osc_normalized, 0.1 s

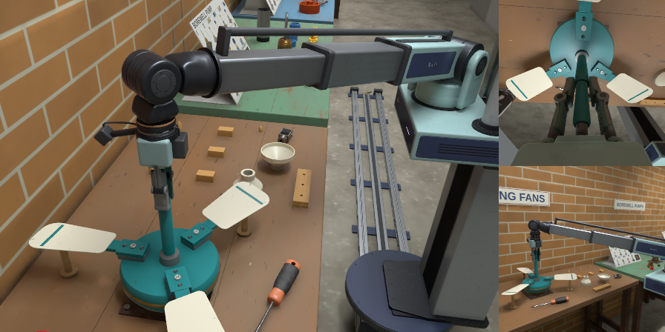R 682 688 1109, 0 0 -100, 7 -100 0, 23. Base. Camera 449 1321 1601, 11 -83 -54, -99 -14 2

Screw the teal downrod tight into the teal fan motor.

[-0.002, -0.002, 0.000, 0.000, 0.001, -0.314, 1.00, 0.000, 0.000, 0.000]
